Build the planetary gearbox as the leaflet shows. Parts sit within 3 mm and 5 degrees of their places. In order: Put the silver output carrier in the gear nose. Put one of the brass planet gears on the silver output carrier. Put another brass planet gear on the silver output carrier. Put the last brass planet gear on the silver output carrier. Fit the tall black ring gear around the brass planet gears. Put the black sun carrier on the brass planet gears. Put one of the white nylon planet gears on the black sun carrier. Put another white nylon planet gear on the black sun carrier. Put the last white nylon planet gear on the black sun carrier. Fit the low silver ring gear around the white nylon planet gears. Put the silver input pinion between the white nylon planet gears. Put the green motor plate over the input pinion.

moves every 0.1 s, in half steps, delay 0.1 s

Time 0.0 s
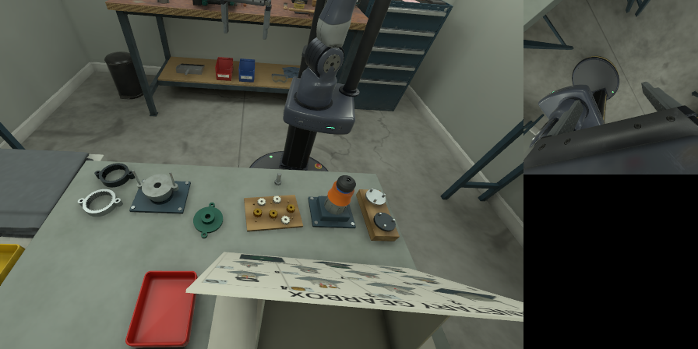C549 R493568443500600500402500520110e572498470

hold
B502498504
B509493514
B518486528
B527480541
B533475552
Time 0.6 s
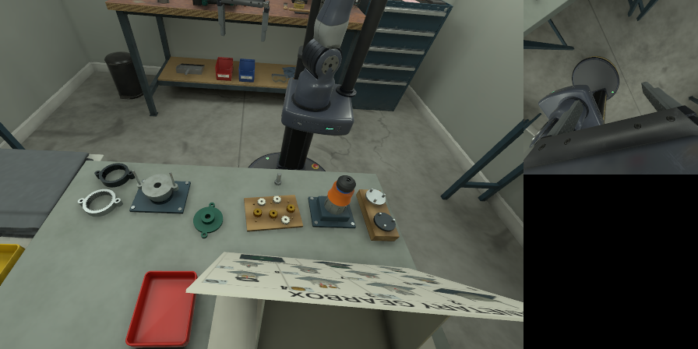C549 R491568435500600500401500514110e569498468

B540471562
B545468568
B547466572
B548465575
B547466573
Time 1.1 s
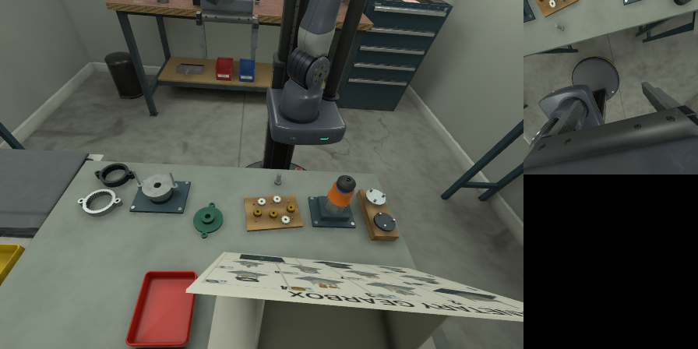C549 R485568397500600500401500490110e553498449

B545468569
B540472561
B534475553
B525481540
B517486528
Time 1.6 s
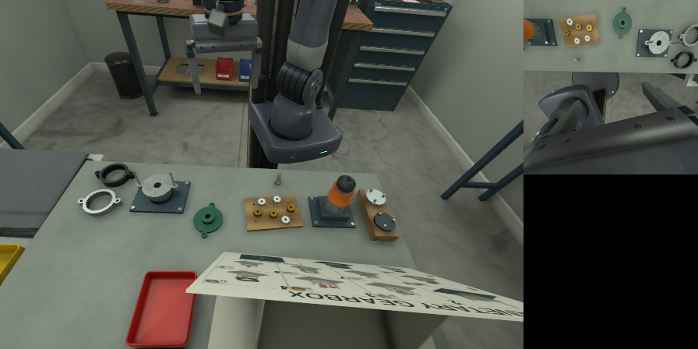C549 R488568361500600500406500467110e542498427

B509493515
hold
hold
hold
hold
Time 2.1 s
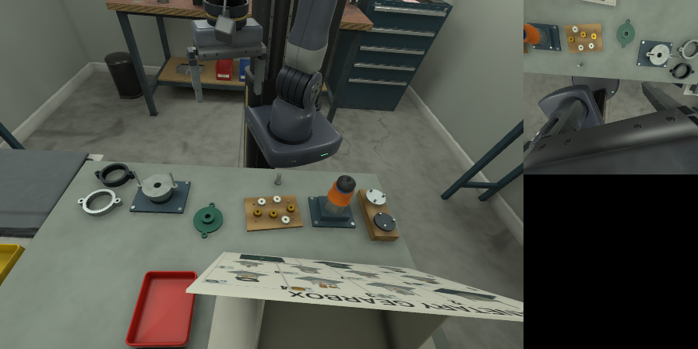C549 R490568356500600500407500463110e541498422

R503500500500500500460
R518504498500500500460
R541510494500500500460
R575520493500500500467
R607526493
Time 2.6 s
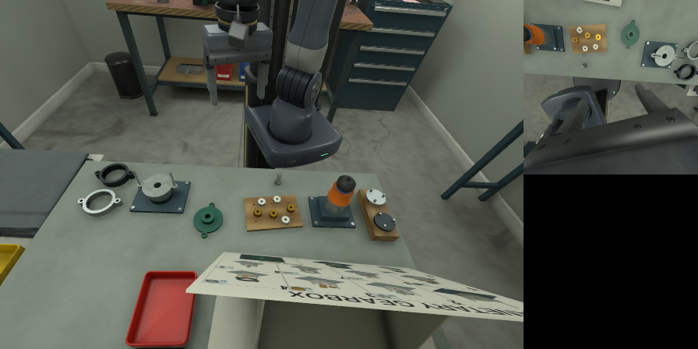C549 R496570355500600500407500463083e541498424

R624530495
R629532496
R629534496
R630534494
R627534494
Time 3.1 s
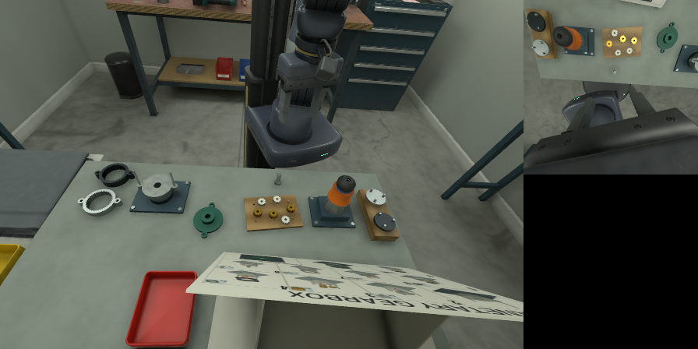C549 R530579354499600500407499463064e538500435

R630536492
R628540487
R628544479
R619552468
R611564458
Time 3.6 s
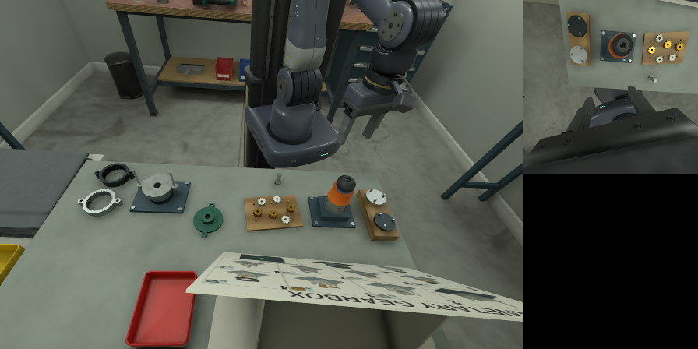C549 R567591350499600500407499463064e533497419

R593578449
R570586447
R549580458
R531566475
R514538488
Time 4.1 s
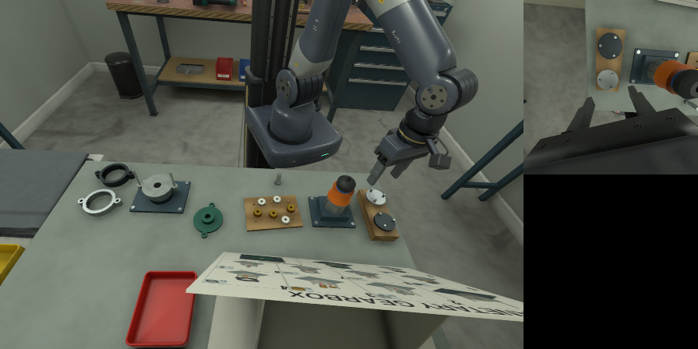C549 R584610340499600500407499463064e546500397

R504518496
R501508499
hold
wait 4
R497498500
hold
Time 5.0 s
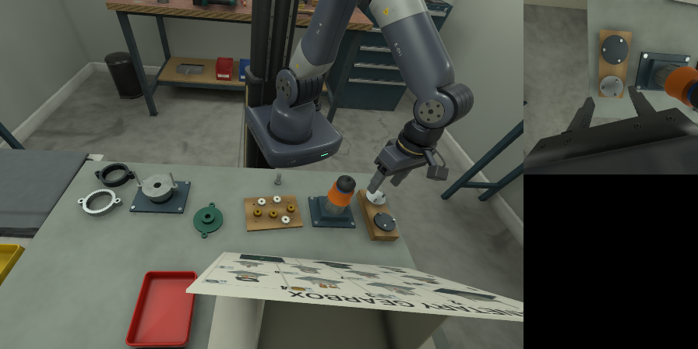C549 R586614339500600500407500463064e549501393

hold
hold
R497520497
R497538494
R498540496
R499534499
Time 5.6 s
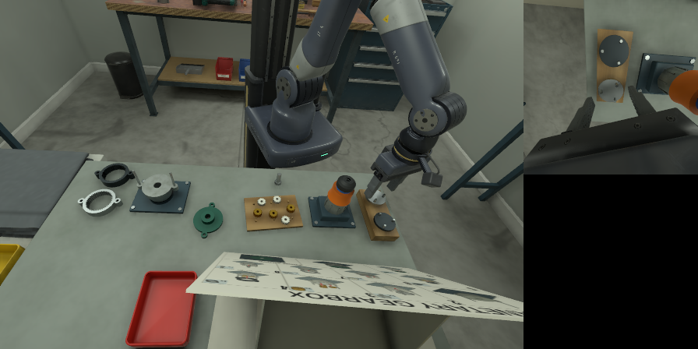C549 R585619338500600500407500463064e551502390

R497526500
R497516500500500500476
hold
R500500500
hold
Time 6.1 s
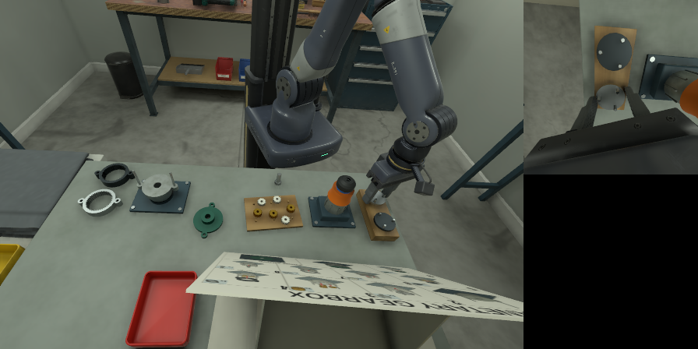C549 R585624338500600500407500463051e553504386

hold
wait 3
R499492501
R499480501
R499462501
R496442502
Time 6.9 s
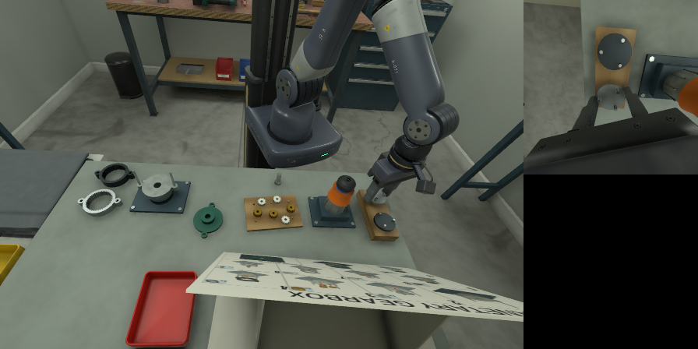C549 R585623338500600500407500463050e553503387

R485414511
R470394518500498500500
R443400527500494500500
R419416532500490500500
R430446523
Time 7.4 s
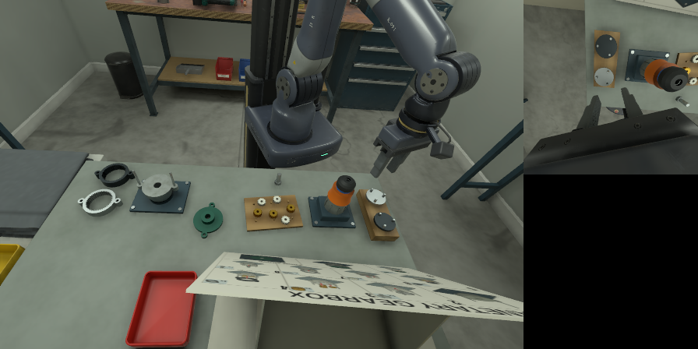C549 R579600342500600499408500461040e541498404

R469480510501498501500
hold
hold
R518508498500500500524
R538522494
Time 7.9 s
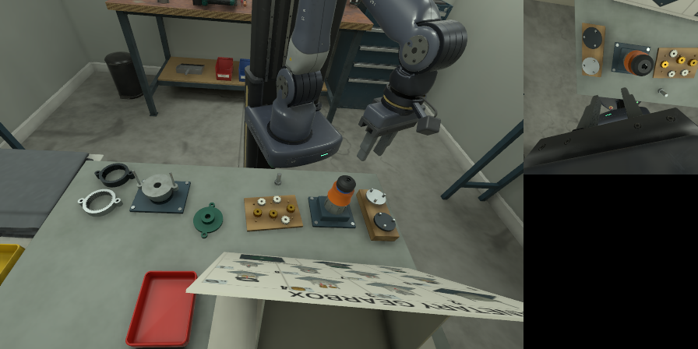C549 R570593345500600500409500458040e536497412

R554552479
R562580468
R551584471
R530570482
R514544491
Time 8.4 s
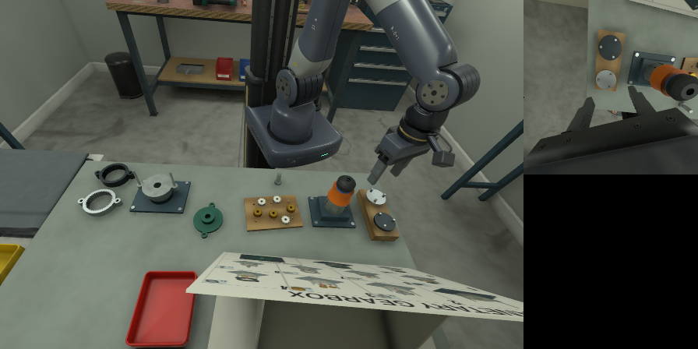C549 R583608339499600500409500458064e546500396

R506522497
R500508500
hold
R497500500
hold
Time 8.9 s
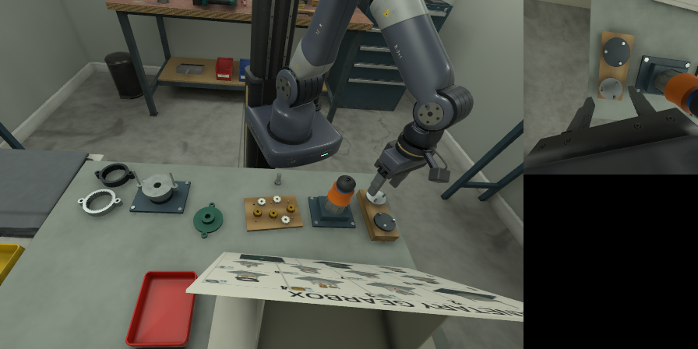C549 R585615338500600500409500458064e550501392

hold
R500516500
R500534500
R499538501
R499532501
R499524501
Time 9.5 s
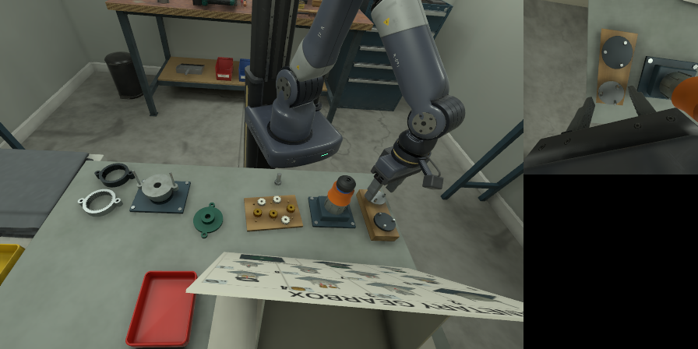C549 R586621338500600500409500458064e552503388

R500516500500500500476
R499506499
R497502500
hold
hold
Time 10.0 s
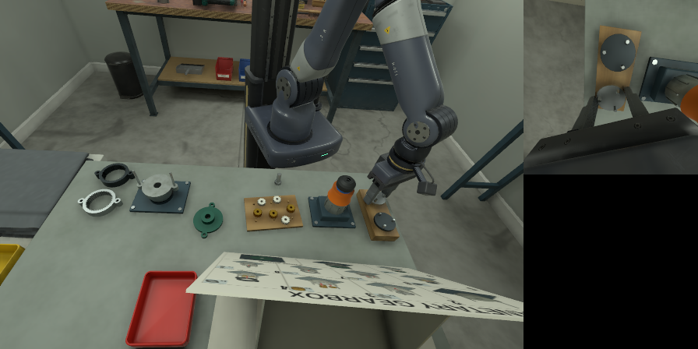C549 R586625338500600500409500458050e554504386

hold
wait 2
R499488501
R499474501
R500452500
R496428502
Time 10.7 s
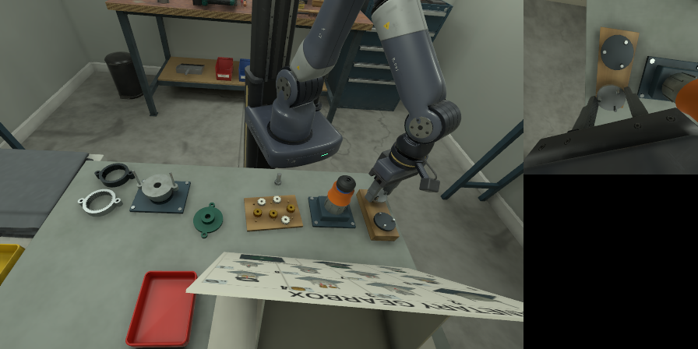C549 R586621338500600500409500458050e553503387

R479404511500498500500
R456388522500496500500
R429398530500494500500
R405416532500492500500
R384440529501488501500
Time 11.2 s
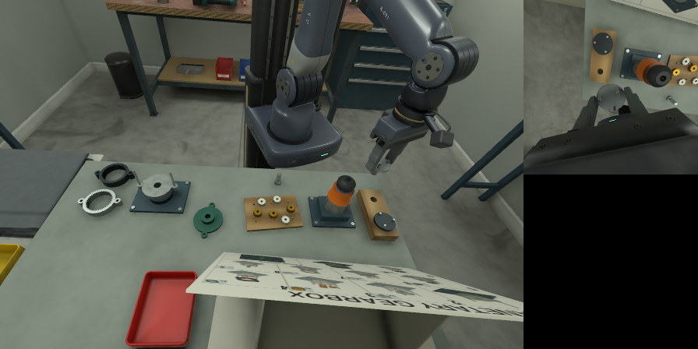C549 R574596343500600499411500455050e540498406

R375462521501486501500
R366480513501482501500
R363492502501482501500
R361502495500480503500
R362508490500480503500
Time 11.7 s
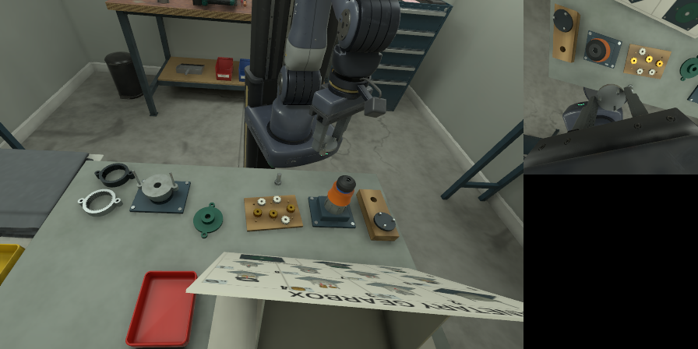C549 R540588346501600500418501442050e534498424

R362512488499480501500
R362514485499480501500
R361514483500480503500
R361512483500480503500
R362512485500482503500
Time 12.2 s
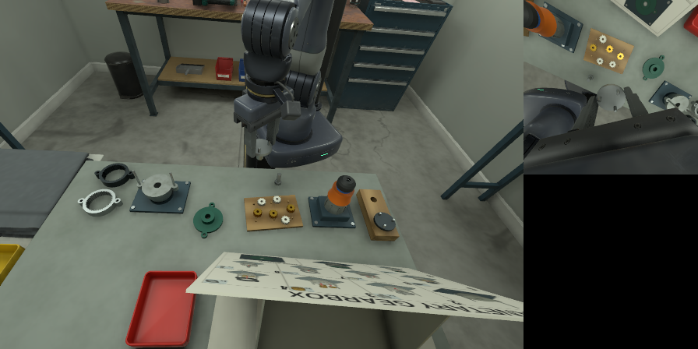C549 R504591342501600500430501428050e535497414

R365512487500484503500
R362512488500486503500
R362510488499488501500
R364510492500492500500
R370510494501494501500
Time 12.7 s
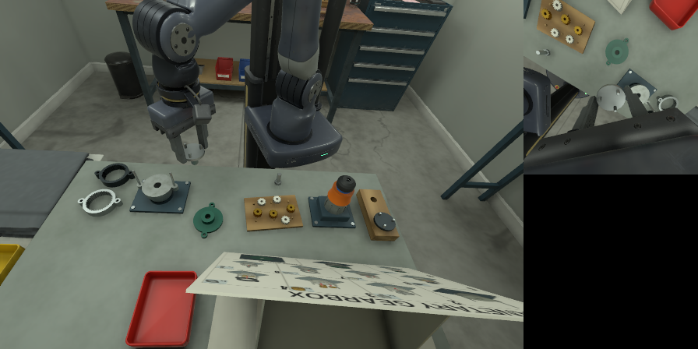C549 R467593338501600500440500420050e520500397

R394512498
R423512498
R455510499499500501500
R479506500
R492502500
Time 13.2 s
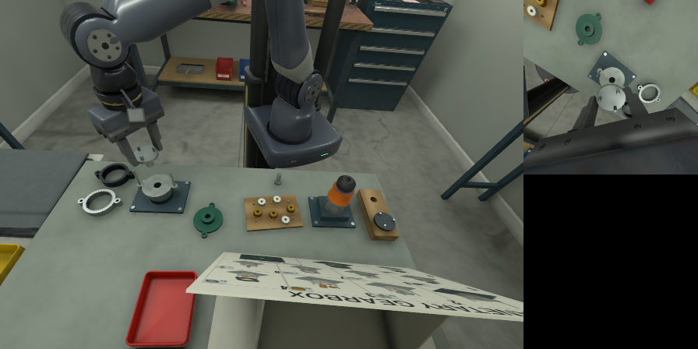C549 R446596337501600500442501419050e505506389

R497500500
hold
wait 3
R503500500
hold
hold
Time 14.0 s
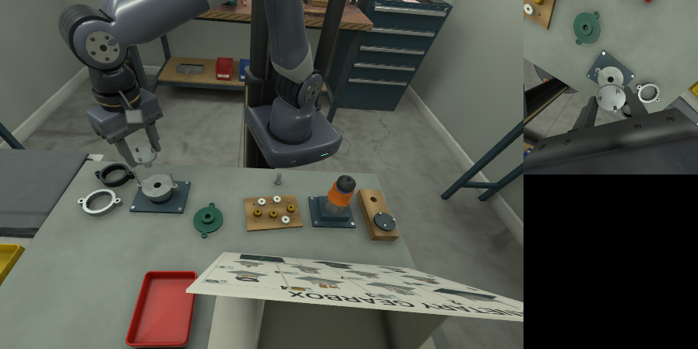C549 R445597337500600500442500419050e504507388

hold
R504528501
R506556500
R504566498500502500500
R503560500
R501546501
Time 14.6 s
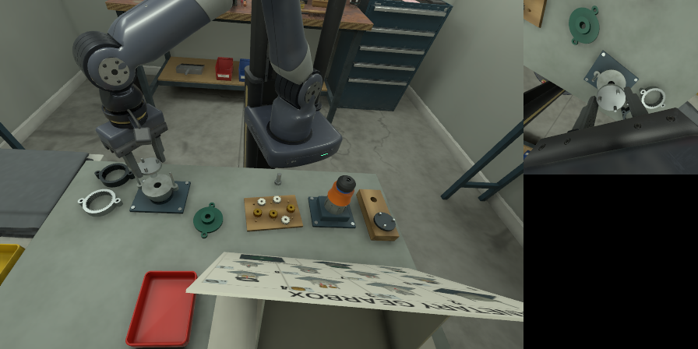C549 R446606337500600500441500419050e502508386

R501530501
R500530500
R500534500
R501532501
R501524501
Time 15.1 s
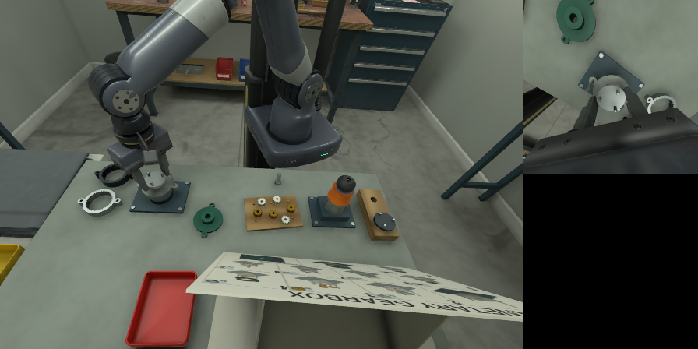C549 R446617337500600500441500419050e498511383

R501512501
hold
hold
R501502501500500500510
R501502501500500500508
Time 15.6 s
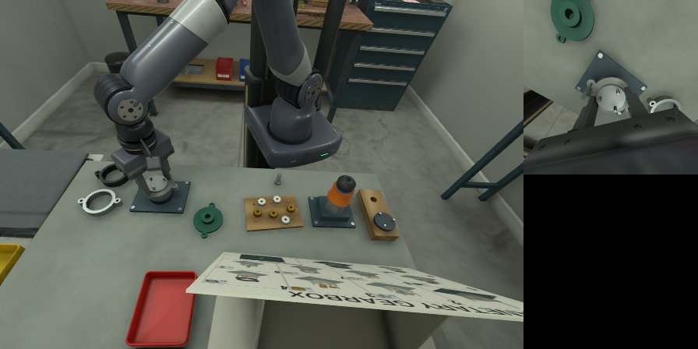C549 R446621337500600500441500419050e497512382

hold
hold
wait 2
R501490501
R501474501
R500446500
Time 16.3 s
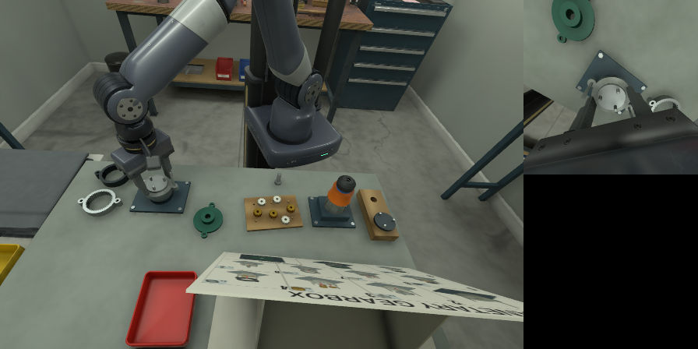C549 R446618337500600500441500419058e498511383

R506428500500500500471
R533430500500506500500
R565444500500516500500
R596464496500534500500
R615486486500552500500
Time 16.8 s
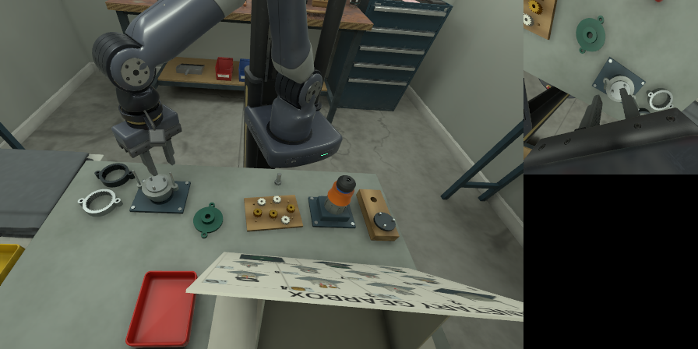C549 R455603337500600500434500425030e507506388

R619514476501564499500
R619532471501572499500
R618544469500574500500
R615550470499570499500
R608554471499556499500
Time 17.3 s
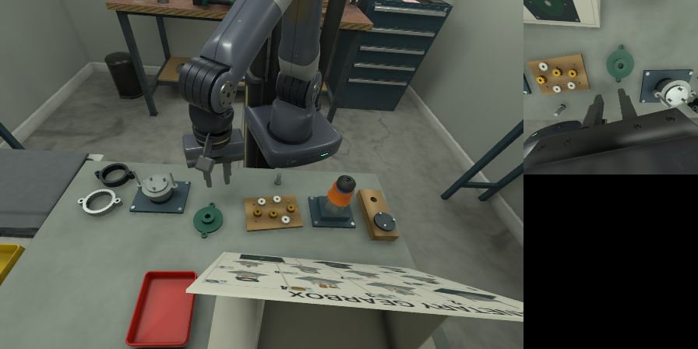C549 R487610331499600500403499478029e520502391

R597552475500540497500
R576546483500522497500
R548534489499508499500
R527522495
R510512498
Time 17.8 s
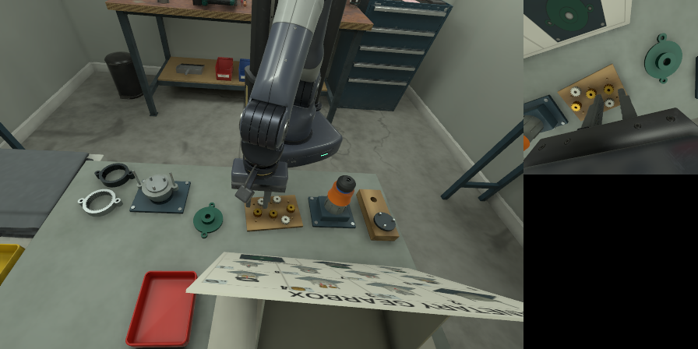C549 R508622326500600500400500503029e525503384

R503506500
hold
hold
R500500500
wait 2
R497512500
R497524500
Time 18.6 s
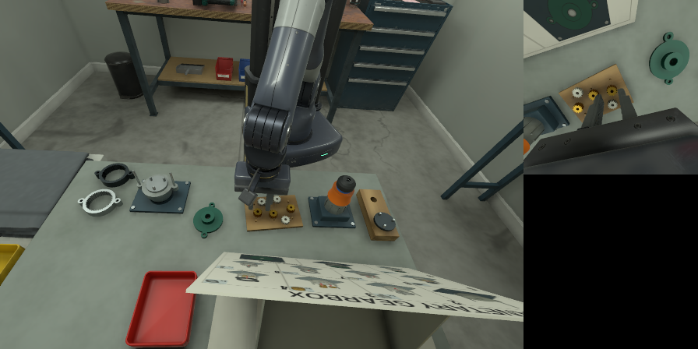C549 R509623326500600500400500503029e525504382

R497530500
R499530501
R500524503
R501514501500500500480
R500506500
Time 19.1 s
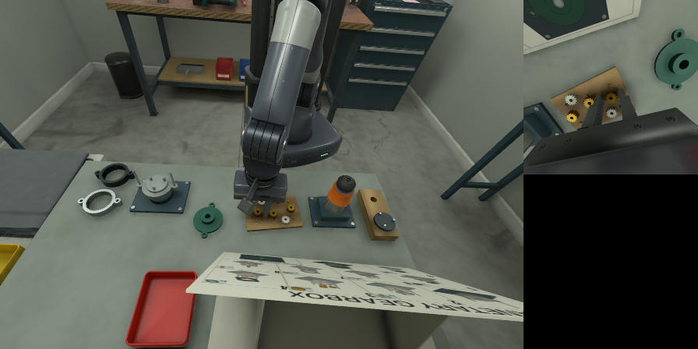C549 R508630326500600500400500503028e523506377

hold
hold
hold
hold
R500484500
R499464501
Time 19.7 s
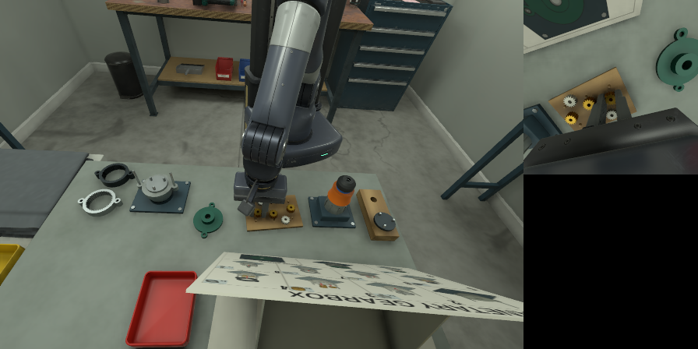C549 R508631326500600500400500503018e523506377

R486432503
R468408506500498500500
R435408508500496500500
R408424511501494501500
R389446515501492501500
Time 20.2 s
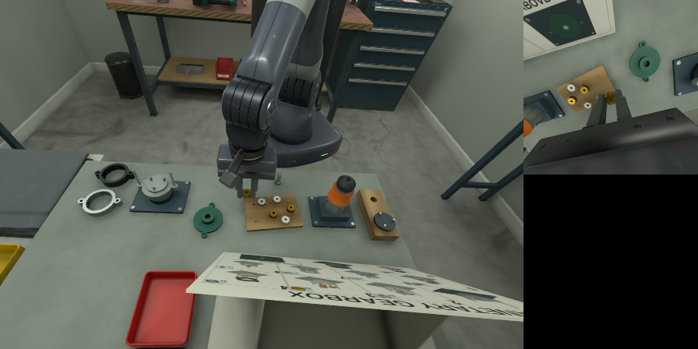C549 R498610327500600500400500501018e524502389

R380466515501492501500
R372478515500492500500
R372488515500492500500
R375496515500494503500
R385502514500496503500
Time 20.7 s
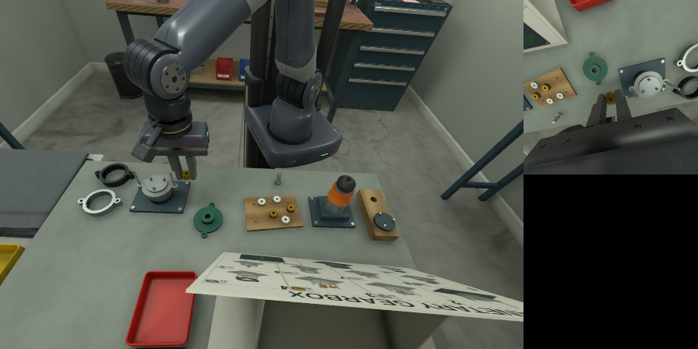C549 R465603330501600500400501494018e513504388

R407508513
R438512508
R465510503
R485506502
R496502502
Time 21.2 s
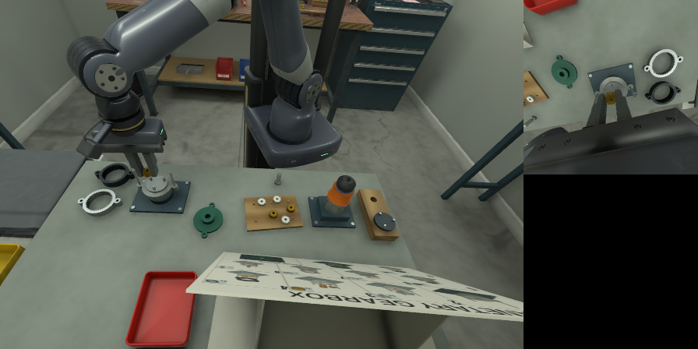C549 R446605332500600500400500492018e502509384

R500502500
hold
hold
hold
R501520501
R501540501
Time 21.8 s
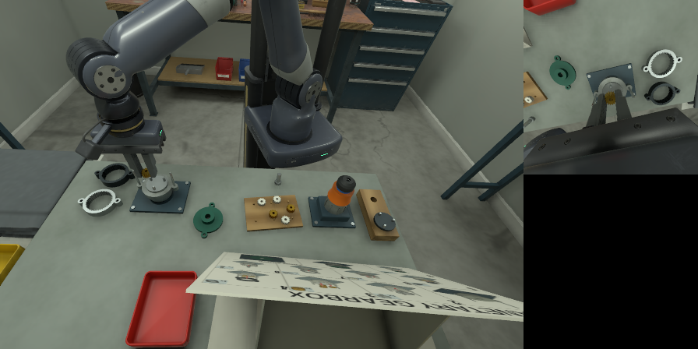C549 R445606332500600500400500492018e501510384

R500544500
R500538500
R501530501
R501522501
R500518500
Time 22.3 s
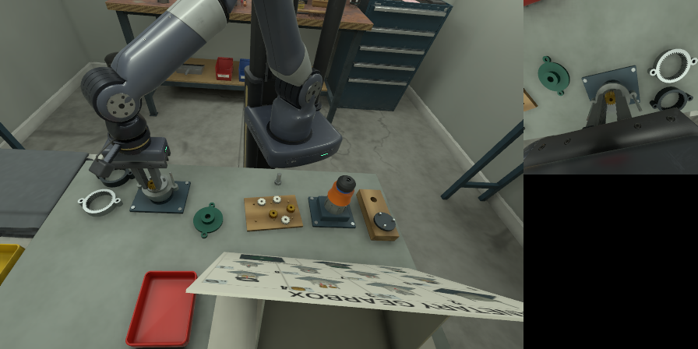C549 R445616332500600500400500492018e498512381

R501516501
R501508501
hold
hold
R501500501500500500510
R501500501500500500509
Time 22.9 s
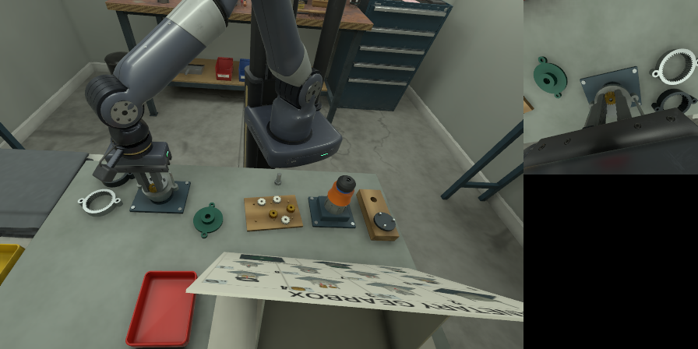C549 R445619332500600500400500492018e497513380

hold
R500500500
hold
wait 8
R501488501
R501476501
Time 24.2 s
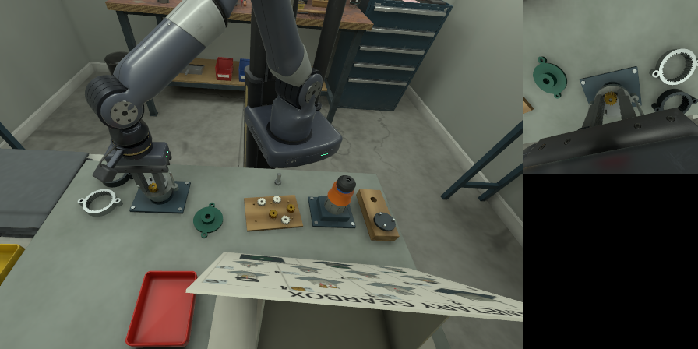C549 R445619332500600500400500492027e497513380

R500456500
R507440498500500500503
R532432489
R566436479
R598454476
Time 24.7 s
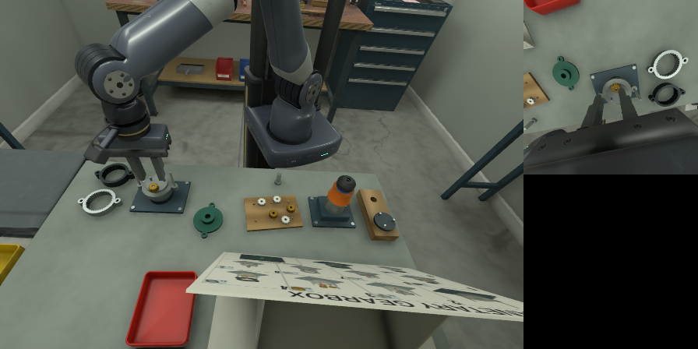C549 R450605331500600500400500492030e502509384

R621474481
R630498492
R632514501
R632530507
R628538509
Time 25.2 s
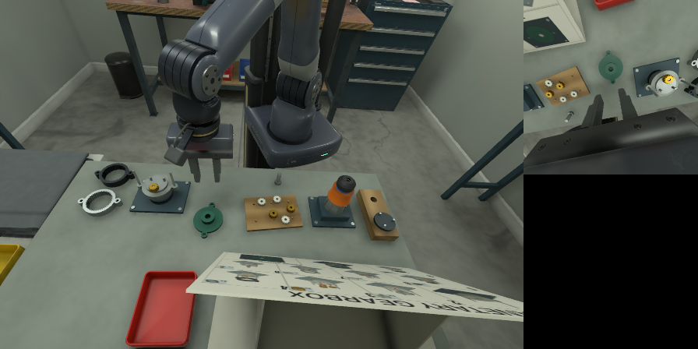C549 R483602328499600500400499492030e519502390

R626544507
R626548504
R622550503
R613552501
R592548497
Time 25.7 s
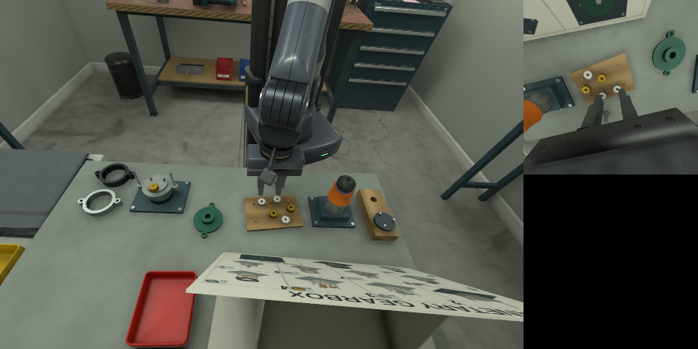C549 R517615330499600500400499492030e529500393

R562538497
R537526498
R517512499
R506506500
hold
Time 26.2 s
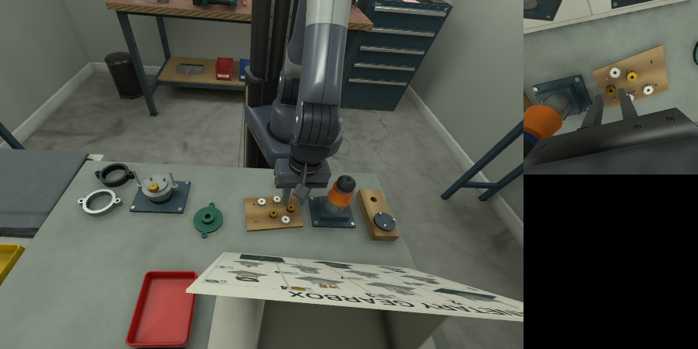C549 R530622330500600500400500492030e533501387

hold
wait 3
R497500500
hold
hold
hold
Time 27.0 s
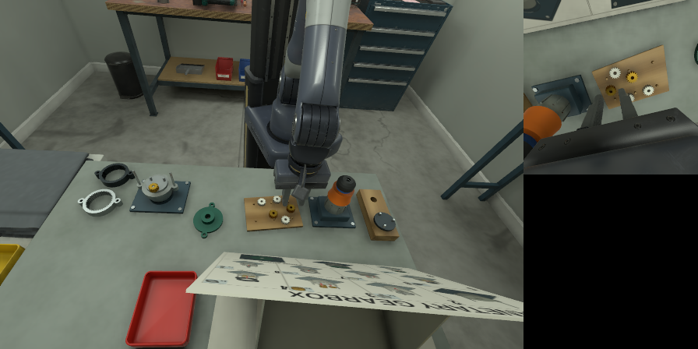C549 R529623330500600500400500492030e533502387

R500512500
R499524501
R499530501
R500528500
R500522500
R500514500500500500479
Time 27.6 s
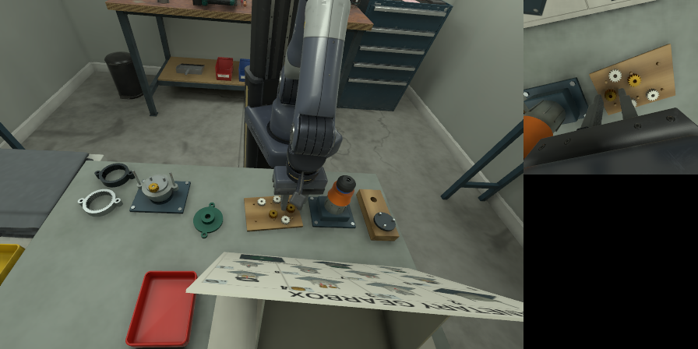C549 R529629330500600500400500492030e532503382

hold
hold
hold
R499500501
hold
hold
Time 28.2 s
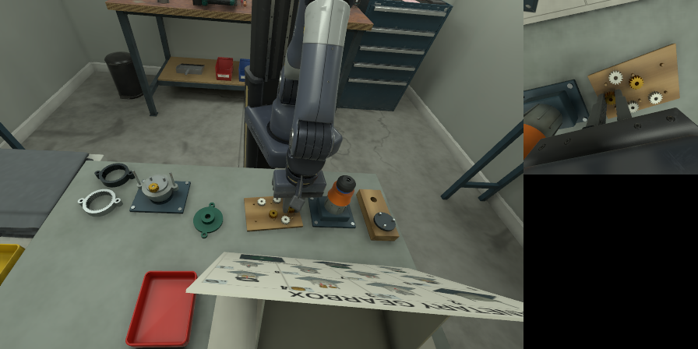C549 R529631330500600500400500492018e532504380

R500484500
R497464500
R485432502500508500500
R465406506500518500500
R430408512500534500500
R400426514500548500500
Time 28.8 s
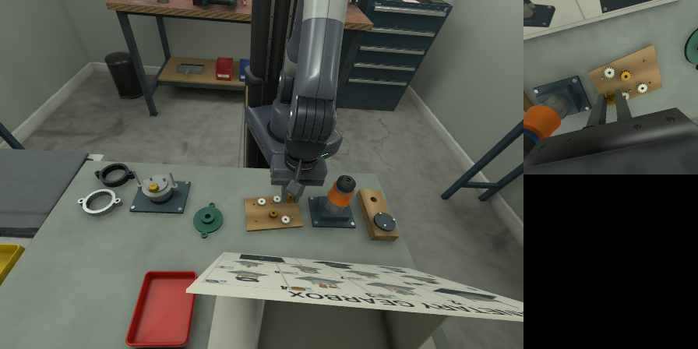C549 R526617330500600500400500499018e532500391

R380448515501560501500
R373464517501568501500
R371478517501572501500
R366484519501574501500
R366492519501568501500
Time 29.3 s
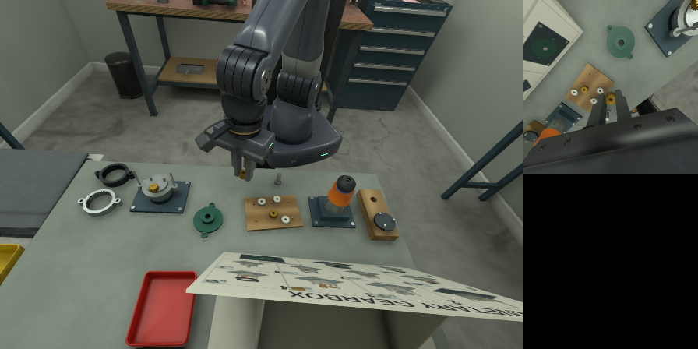C549 R495603334500600500415501552018e526499398

R368498517501562501500
R371502517501546501500
R376506517499530501500
R400512514499516501500
R428516510501506501500
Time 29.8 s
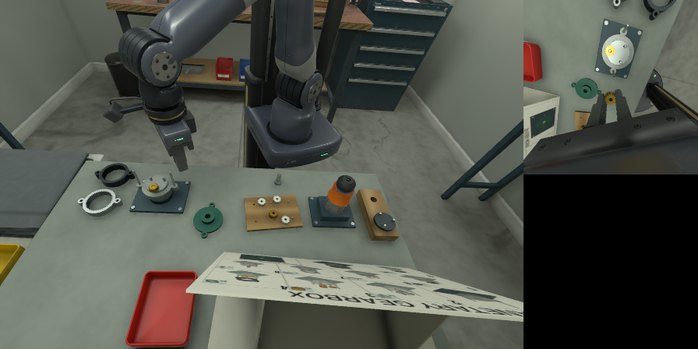C549 R460602338501600500450500586018e512503391

R459512506
R482508502
R494504500
R497502500
hold
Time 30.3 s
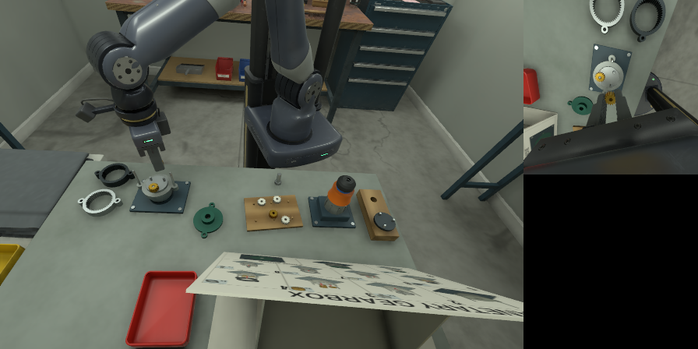C549 R449605339500600501452500588018e505506388

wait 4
R503498500
hold
hold
R501500501
hold
R501502501
R501520501
